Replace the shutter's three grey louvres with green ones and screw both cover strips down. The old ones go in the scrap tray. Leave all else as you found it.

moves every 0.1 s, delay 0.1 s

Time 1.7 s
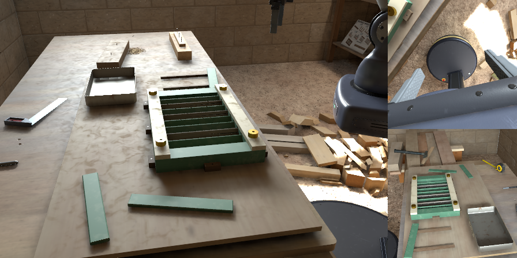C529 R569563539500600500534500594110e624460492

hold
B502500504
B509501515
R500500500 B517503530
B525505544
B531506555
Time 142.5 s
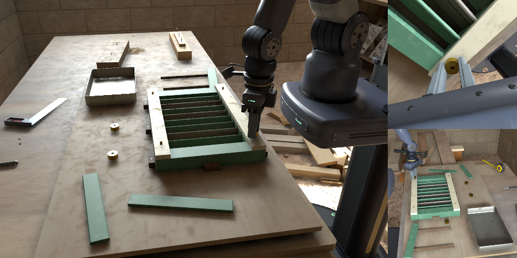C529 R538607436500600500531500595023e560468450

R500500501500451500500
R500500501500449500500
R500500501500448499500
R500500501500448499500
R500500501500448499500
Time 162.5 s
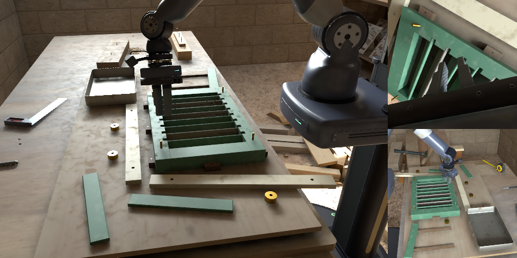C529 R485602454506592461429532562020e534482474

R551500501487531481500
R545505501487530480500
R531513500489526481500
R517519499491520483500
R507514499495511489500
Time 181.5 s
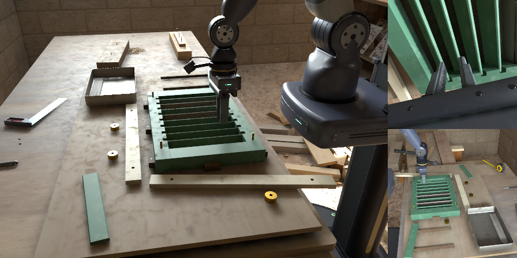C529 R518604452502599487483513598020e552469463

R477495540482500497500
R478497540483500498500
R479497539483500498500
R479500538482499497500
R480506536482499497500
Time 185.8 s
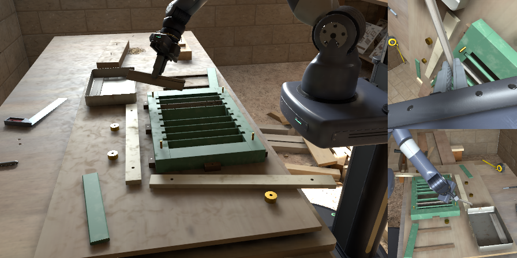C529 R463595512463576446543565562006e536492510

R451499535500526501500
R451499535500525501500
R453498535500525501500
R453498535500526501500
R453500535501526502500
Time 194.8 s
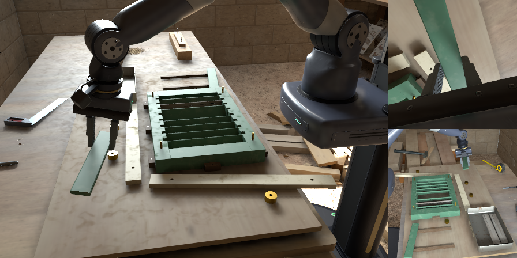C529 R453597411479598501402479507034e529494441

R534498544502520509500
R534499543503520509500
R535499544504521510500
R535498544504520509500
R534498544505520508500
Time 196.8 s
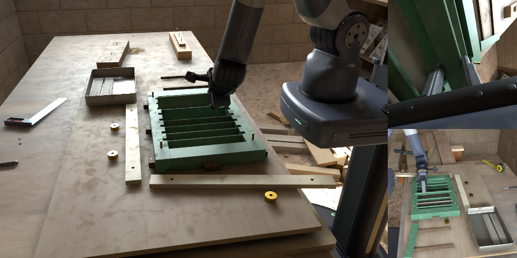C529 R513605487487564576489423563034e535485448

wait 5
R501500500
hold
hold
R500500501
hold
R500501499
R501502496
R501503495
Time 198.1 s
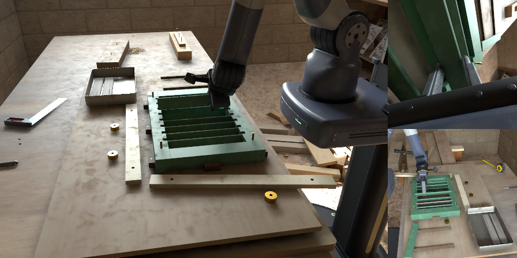C529 R513606487487564576489423563034e535485447

R501504496
R501505497
R501504499
R501504500
R501505499
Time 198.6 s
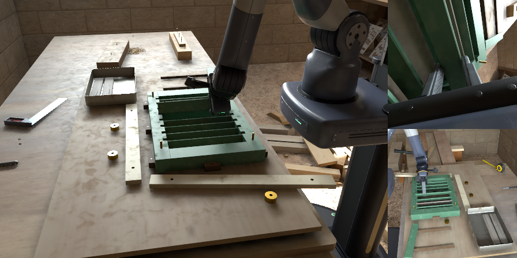C529 R514608485487564576489423563034e533488446

R501505497
R501505497
R501504497
hold
hold
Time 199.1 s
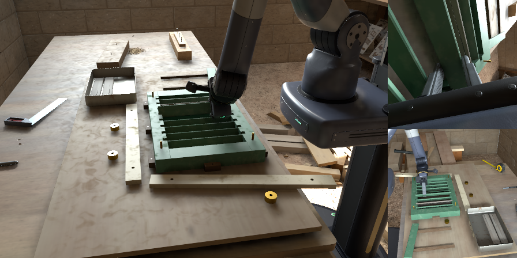C529 R514611483487564576489423563034e532490443

hold
R500499501500500500510
R500499501500500500505
hold
R501501500
R501500500495500500500
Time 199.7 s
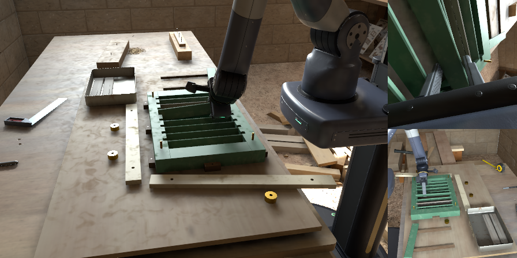C529 R514611483487564575489423563039e532489444

R501497499484500498500
R502495497475500495500
R502494497471500495500
R502495495471500495500
R502496494472500495500
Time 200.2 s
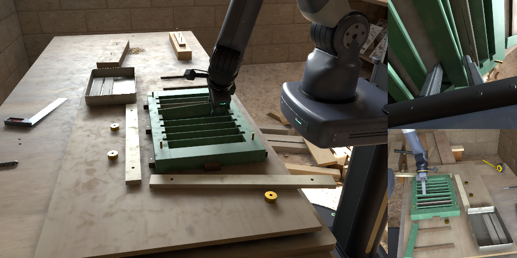C529 R514609482492588547485452587039e543475461

R501499492473500495500
R501506488473500496500
R502510486476500497500
R501508491485500498500
R501503496
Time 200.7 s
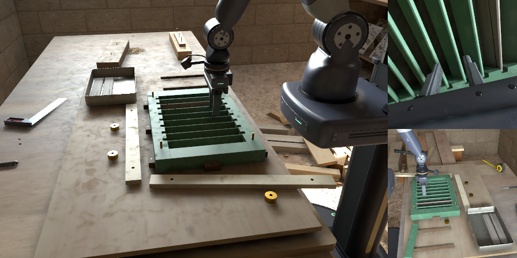C529 R515611476499600503483497599039e545473474

hold
hold
R500487501496500499500
R498477503491500498480
R489478515485500497500
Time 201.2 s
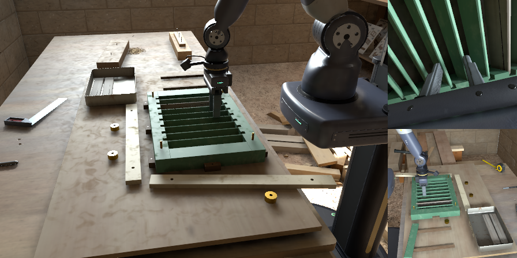C529 R515608476500600497483503598039e549471476

R480486528480500497500
R475492536478500497500
R473495539478500497500
R474499537478500496500
R476504534477500496500
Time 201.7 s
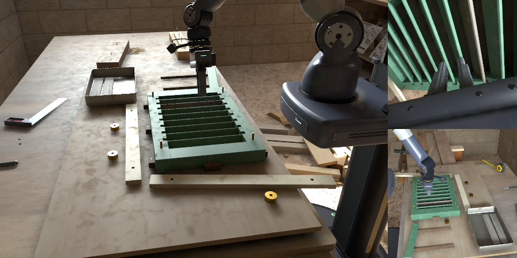C529 R503602492506592461484540590019e542480498

R484513523480500497500
R493519511484500498500
R498514503491500499500
hold
hold
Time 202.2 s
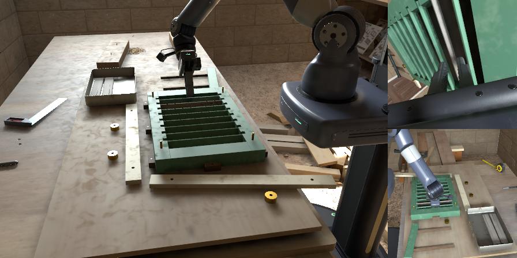C529 R497608501510577436486564575019e533495511

hold
hold
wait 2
R500499499
hold
hold
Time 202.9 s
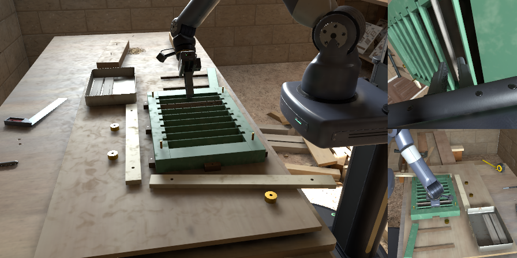C529 R497608500510577437486564576019e533495511

hold
R502507495
R503514490
R503516487
R502513488
R502507493
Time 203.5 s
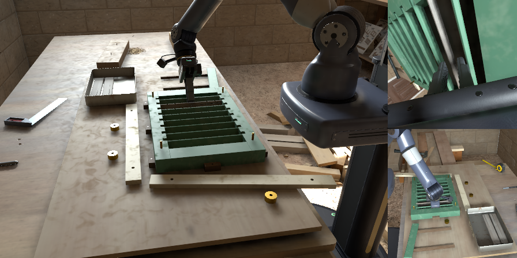C529 R498613496510577437486564576019e531498510

hold
R501500500
R500500500500500500480
hold
R501499500
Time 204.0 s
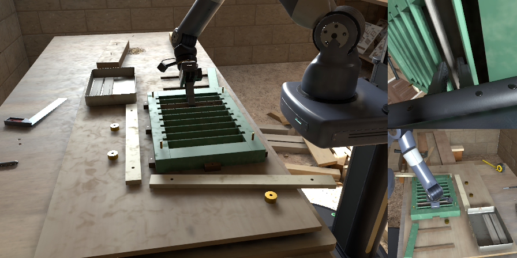C529 R498615495510577437486564576012e530498510

hold
hold
hold
R499490508
R498481516
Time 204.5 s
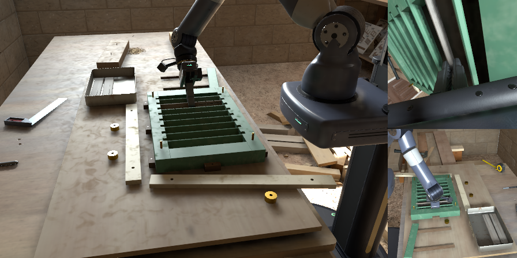C529 R498613496510577437486564576006e531497510

R497474519501503500500
R495471520501507500500
R488469522501516499500
R480472522501524499500
R469481523502527500500
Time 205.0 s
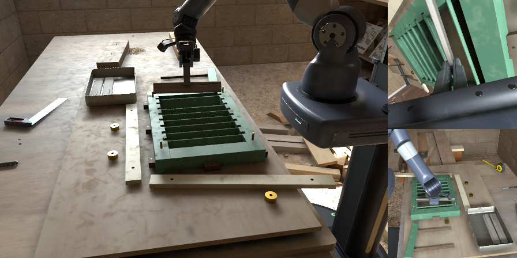C529 R492598508497578437504563578006e539490512

R459490525502529500500
R454497527502529500500
R454499527502528500500
R453499527502529500500
R453499527502529500500
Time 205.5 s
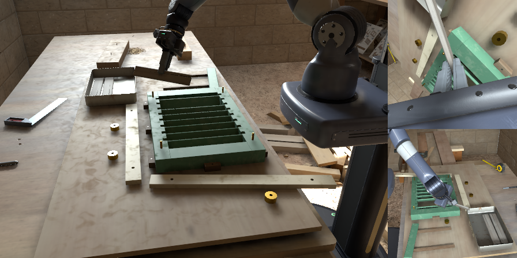C529 R468596522467580450544560567006e538493514

R453499528502529499500
R453499529502529499500
R454499529502529499500
R455500528501529499500
R455504529501529499500
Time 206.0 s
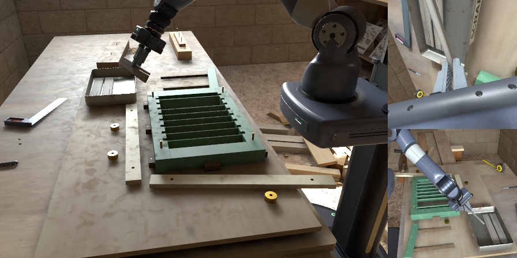C529 R443595537449582475574557535006e531500514

R460511527502526499500
R473528517502518500500
R488542507501508501500
R497541502
R501528500500501500515
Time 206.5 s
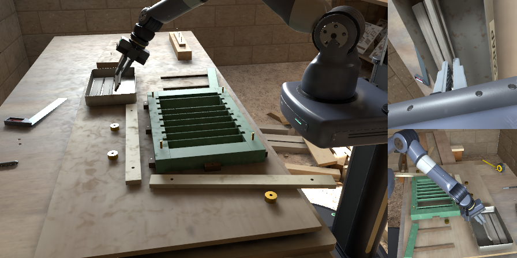C529 R430610546444583490581556515006e523515515

R502514499
hold
hold
hold
hold
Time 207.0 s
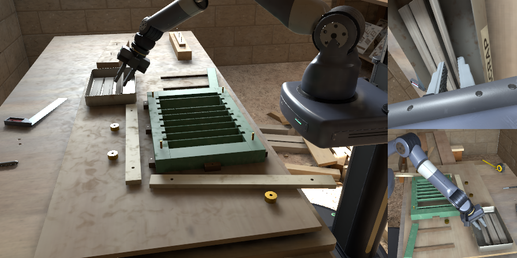C529 R430614546445583490581556514021e522517516

R506491500501499500500
R511481501502497500534
R513469503509486498500
R515463505517474497500
R526472510522466496500
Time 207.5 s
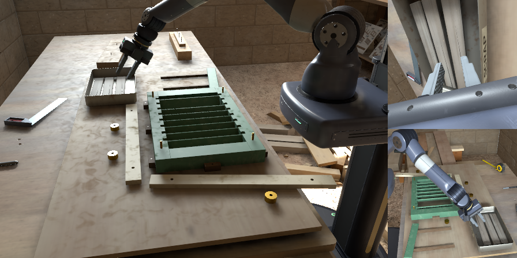C529 R435603547448585491577551538041e526507514

R541485516522462495500
R549495519521462495500
R551498520519463495500
R549500519517464494500
R549500520516463494500
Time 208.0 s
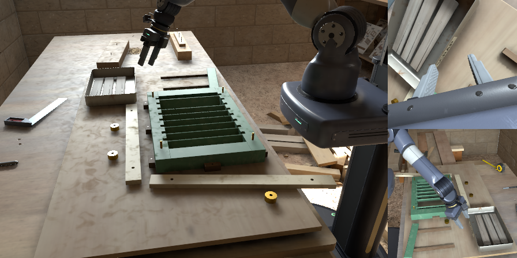C529 R459599557462592494533520592055e536497518

R551501520515462494500
R550500520514462494500
R550500520513461494500
R550500520512461494500
R550500519511461494500
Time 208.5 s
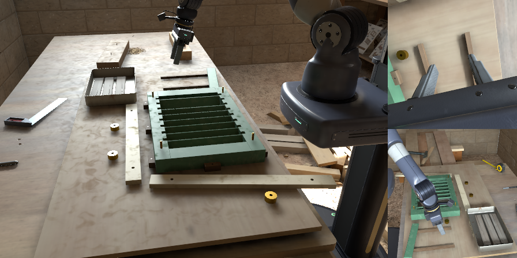C529 R486599568476597496463495593055e547491522

R550500519510461493500
R550500520509460493500
R549502519507459493500
R543512516506456492500
R534523513506455492500
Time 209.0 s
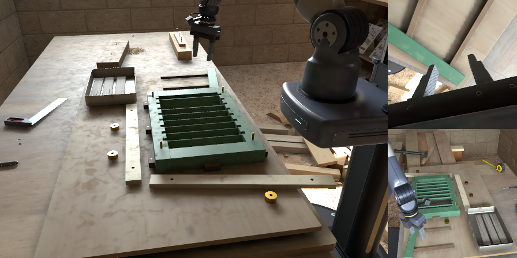C529 R512602579491600498409492540055e555489527

R520529507504463493500
R509527503502472494500
R502516500501485497500
R500505499501495499500
R500499500
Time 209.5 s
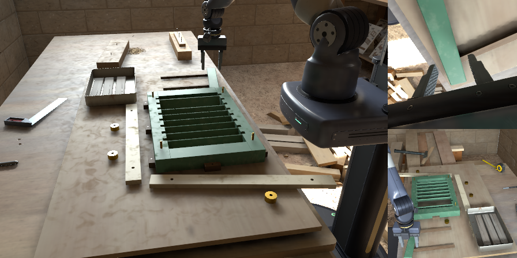C529 R517613581499600500400499498055e553495531

hold
R500500500
R501504499
R503510500
R503513500
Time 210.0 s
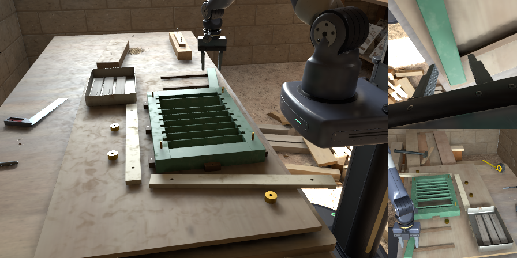C529 R518615581499600500400499498055e552496532

R501512500
R500506499
hold
hold
R500500499500500499460
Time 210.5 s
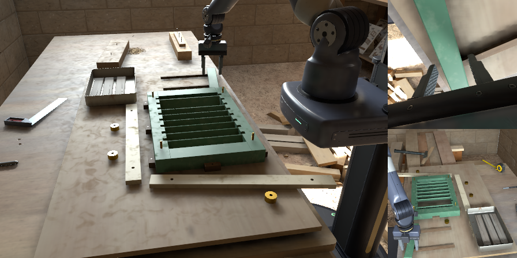C529 R518618581499600500400499498055e552498533

R500500499500500499460
R501501499500500500460
R501501500500500500460
hold
hold
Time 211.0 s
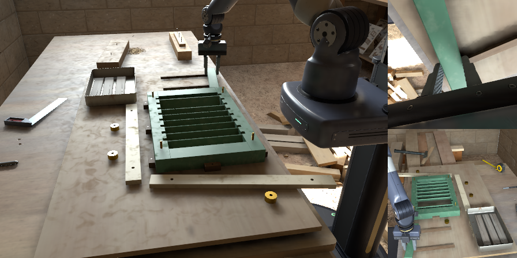C529 R518618581500600500400500498035e552498533

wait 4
R501486500
R501471499500502501500
R499458497500509505500
R497454492500516510500
R495464477502521513500
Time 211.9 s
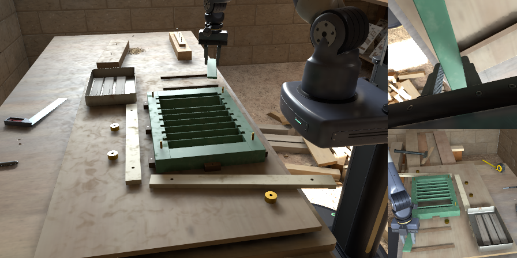C529 R517605580495600501400495507034e555491529

R493480461503523514500
R492492451504523514500
R492496447505522513500
R493498446506522512500
R494498450506521511500
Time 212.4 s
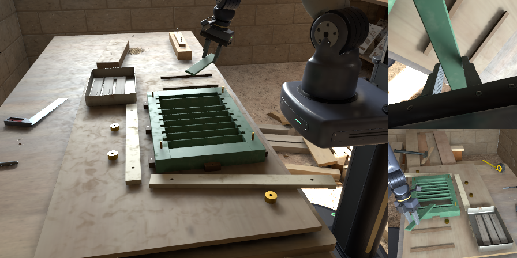C529 R513597555471594518419466548034e562473508

R497499463505516508500
R498499476504511505500
R498499483503508504500
R498499487502505503500
R498499492501503502500
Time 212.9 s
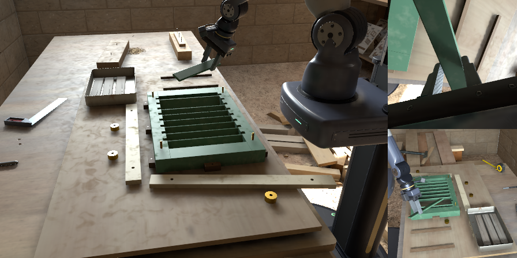C529 R512596541467589531434455560034e562469499

R499500498
hold
hold
hold
R501502497
R502504494
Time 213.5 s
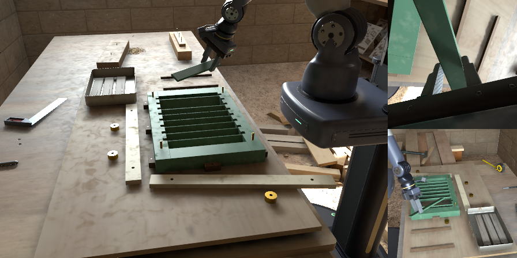C529 R512596540466589532435454561034e561469498

R502505494
R501505495
R500505497
R500505499
R501505499
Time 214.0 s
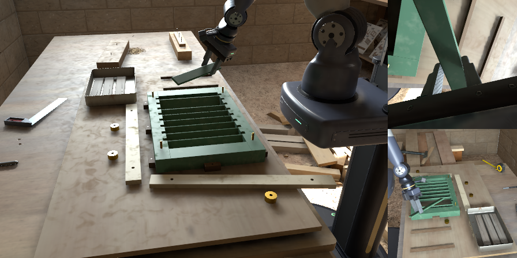C529 R512599538466589531435454561034e559470499

R501504498
R501504496
R501504494e496502500
hold
hold
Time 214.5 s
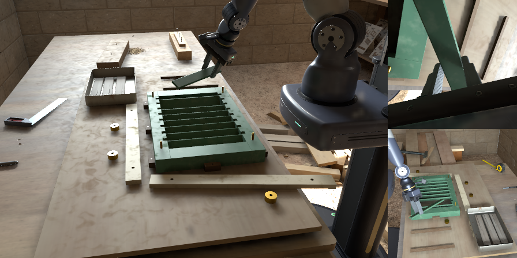C529 R513600537466589532435454561034e558470499

R500505498
hold
hold
R500493494502504502500
R498486487504509504500
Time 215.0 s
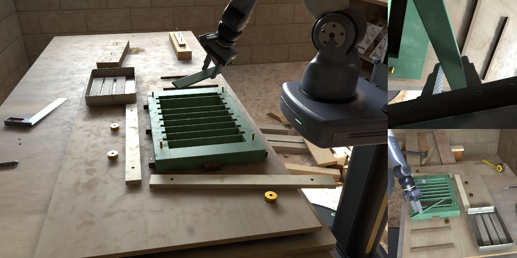C529 R513601536467589532436454561034e558470498

R497486477506513505500
R495490465509518507500
R494492456511521508500
R495495454512521507500
R497502459512522506500
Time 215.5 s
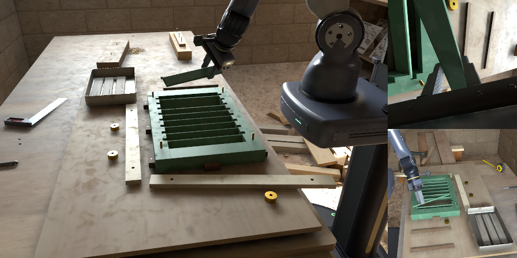C529 R510595519470578555463438569034e551470479

R499511466512522505500
R500519478511518503500
R501524491508512502500
R502520499504506501500
R501511501
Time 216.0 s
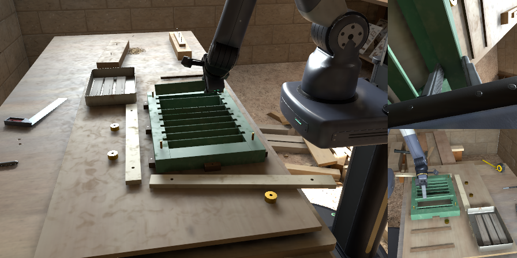C529 R510604506486564575489423563034e532484463

R501503501
R501501501499500500500
hold
hold
hold
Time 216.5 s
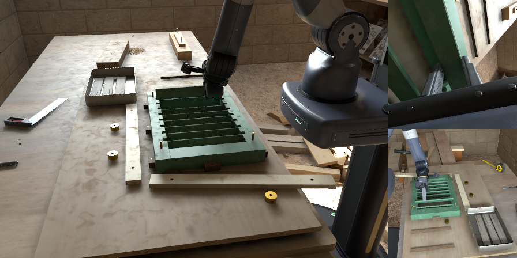C529 R510606506486564575489423563034e531485463

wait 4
R501501498
R501503495
R501504494
R501504496
R501504499
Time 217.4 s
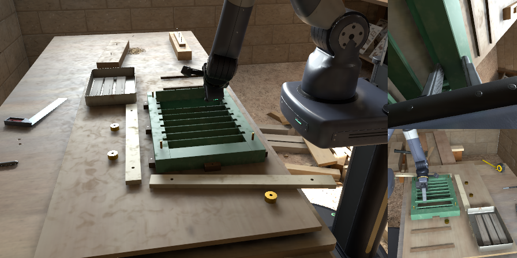C529 R510607504486564575489423563034e530486462

R501504500
R501504499
R501505498
R501505497
R501505496
